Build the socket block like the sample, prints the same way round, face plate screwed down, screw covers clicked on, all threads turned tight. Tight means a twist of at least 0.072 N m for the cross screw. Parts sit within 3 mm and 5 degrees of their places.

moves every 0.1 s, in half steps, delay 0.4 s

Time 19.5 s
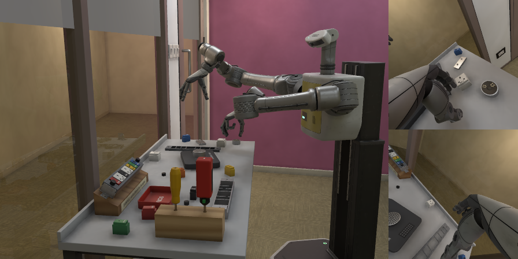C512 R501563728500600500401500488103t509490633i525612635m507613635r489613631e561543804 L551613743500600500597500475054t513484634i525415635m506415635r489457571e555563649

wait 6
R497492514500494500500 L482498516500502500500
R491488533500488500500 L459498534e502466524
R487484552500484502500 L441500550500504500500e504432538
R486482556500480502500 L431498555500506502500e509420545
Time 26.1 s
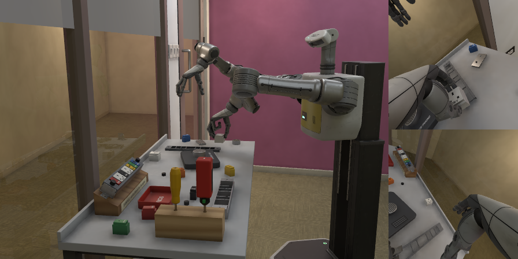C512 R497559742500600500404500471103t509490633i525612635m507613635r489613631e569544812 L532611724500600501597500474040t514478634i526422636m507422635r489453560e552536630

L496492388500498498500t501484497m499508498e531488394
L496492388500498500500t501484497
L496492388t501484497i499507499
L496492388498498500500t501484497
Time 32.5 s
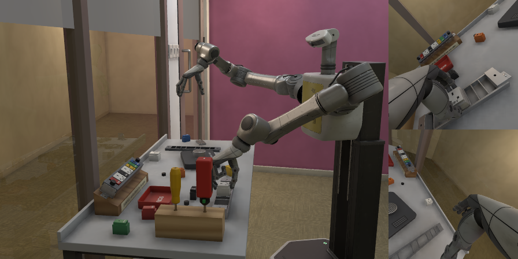C512 R497559742500600500404500471103t509490633i525612635m507613635r489613631e569544812 L524619568501600498599499484040t514478634i525422635m507422635r489453560e623530535

L502508500t501481496
L502506502t501481496
L502504502t501481496
Lt501481496
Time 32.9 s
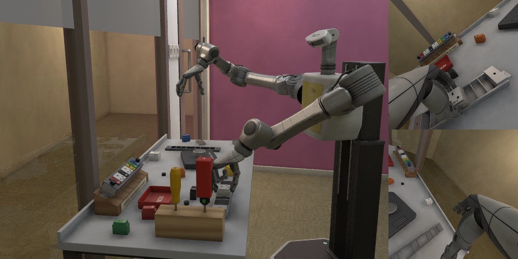C512 R497559742500600500404500471103t509490633i525612635m507613635r489613631e569544812 L524621567499600501599501484040t514478634i525422635m507422635r489453560e624531534

Lt501481496
Lt501481496
Lt501481496
Lt501489498i500505499m500505499
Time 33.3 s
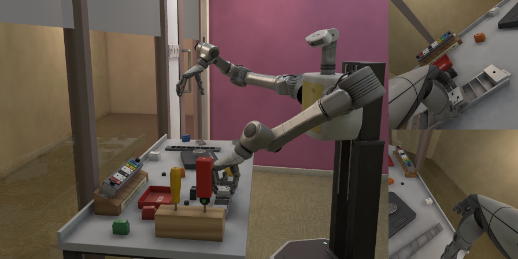C512 R497559742500600500404500471103t509490633i525612635m507613635r489613631e569544812 L524623568499600501599501484041t514479634i526422635m507422635r489453560e624532534

Lt500499500i500501500m500501500
Lt500501500i500499500m500499500
hold
Lt500500499i500499500m500499500
Lt500501500i500499500m500498500
Lt499504500i500496500m500495500
Lt499505500i500494500m500493500r500502505
Lt500503500m500495500r500503507
Lm500498500r500503507
L502488500t500499500r500501506
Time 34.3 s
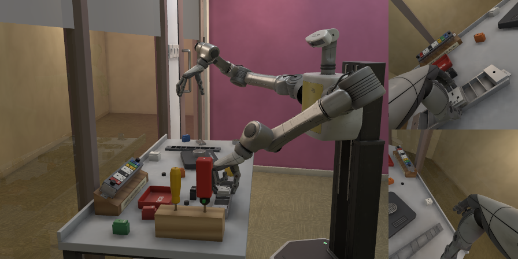C512 R497559742500600500404500471103t509490633i525612635m507613635r489613631e569544812 L524623568499600501599501484045t513481634i526420635m507420635r489453560e624532534

L502468502
L502454502498500498500
L502450502r500500501
L502462502498500498500e499476506
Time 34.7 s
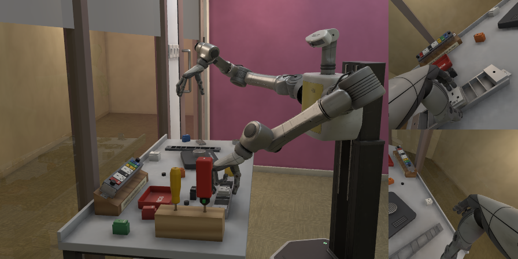C512 R497559742500600500404500471103t509490633i525612635m507613635r489613631e569544812 L524623568499600501599501484055t513485634i526415635m507414635r489457568e624532534

L500480502
hold
hold
hold
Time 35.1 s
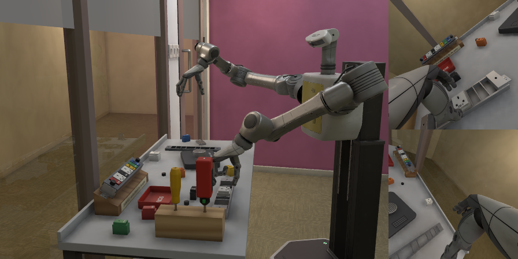C512 R497559742500600500404500471103t509490633i525612635m507613635r489613631e569544812 L524614568500600501599500484054t513484634i526415635m507414635r489456571e626529535

B501503497
B504513485
B509527469
B513541454
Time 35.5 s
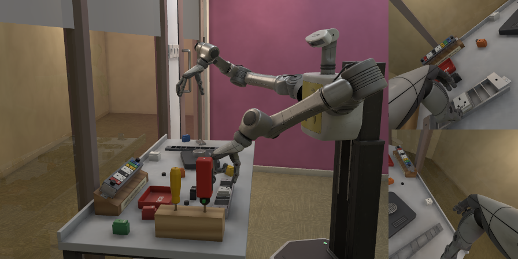C512 R497559742500600500404500471103t509490633i525612635m507613635r489613631e569544812 L524613568500600500599500484054t513484634i526415635m507414635r489457571e626526535

B517551444
L501502494 B518555439
B518553440
B516546447
